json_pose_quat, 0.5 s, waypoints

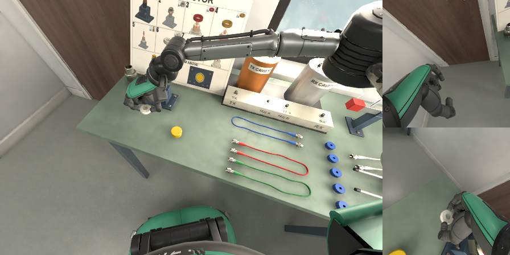R 499 64 44, 1 0 -100, 25 97 0, 17, tips 16 24 107, 17 68 108, 6 43 65, -9 40 58, -21 40 52. L 499 460 213, 0 0 -100, -100 -8 0, 29, tips 16 -16 107, 16 -77 107, 6 -43 74, -10 -40 66, -22 -39 60. Base. Camera 182 -15 420, 52 -13 -84, -17 -98 4
{"right": {"position": [0.499, 0.064, 0.044], "rotation": [0.002, 0.125, 0.992, 0.001], "gripper": 0.017, "thumb": [0.016, 0.024, 0.107], "index": [0.017, 0.068, 0.108], "middle": [0.006, 0.043, 0.065], "ring": [-0.009, 0.040, 0.058], "little": [-0.021, 0.040, 0.052]}, "left": {"position": [0.499, 0.460, 0.213], "rotation": [0.002, 0.736, -0.677, 0.000], "gripper": 0.029, "thumb": [0.016, -0.016, 0.107], "index": [0.016, -0.077, 0.107], "middle": [0.006, -0.043, 0.074], "ring": [-0.010, -0.040, 0.066], "little": [-0.022, -0.039, 0.060]}, "base": [0.000, 0.000, 0.000]}

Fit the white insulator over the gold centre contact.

{"right": {"position": [0.525, 0.048, 0.118], "rotation": [0.003, 0.112, 0.994, 0.002], "gripper": 0.003, "thumb": [0.017, 0.029, 0.105], "index": [0.018, 0.060, 0.105], "middle": [0.006, 0.044, 0.062], "ring": [-0.010, 0.041, 0.057], "little": [-0.021, 0.041, 0.052]}, "left": {"position": [0.499, 0.460, 0.214], "little": [-0.021, -0.039, 0.060]}}
